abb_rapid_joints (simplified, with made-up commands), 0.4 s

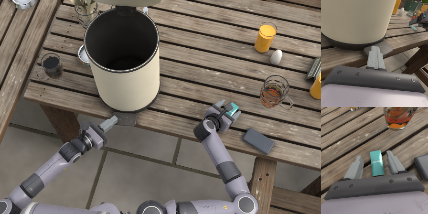R joints 101 119 -102 115 -148 71 76, 268 -718 29, 27 -77 -57, -94 -33 0, 63. L joints 69 -15 -82 63 -117 16 2, 450 -317 32, 24 -94 -24, -97 -25 -1, 0. Torso joints 136. Camera -188 -157 1604, 35 -20 -92, -51 -86 -1
T_ROB_R: MoveAbsJ [101.1,119.1,-101.8,115.1,-148.3,71.5,76.0], v10, fine, tool0;
T_ROB_R: g_MoveTo 63.1;
T_ROB_L: MoveAbsJ [69.1,-15.2,-82.4,62.9,-116.9,15.8,2.4], v10, fine, tool0;
T_ROB_L: g_MoveTo 0.0;
Set_torso [136.2];

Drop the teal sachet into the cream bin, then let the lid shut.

T_ROB_R: MoveAbsJ [100.6,118.9,-103.5,114.6,-149.4,70.1,77.4], v30, fine, tool0;
T_ROB_L: MoveAbsJ [69.3,-15.4,-83.1,62.1,-116.0,16.5,2.0], v20, fine, tool0;
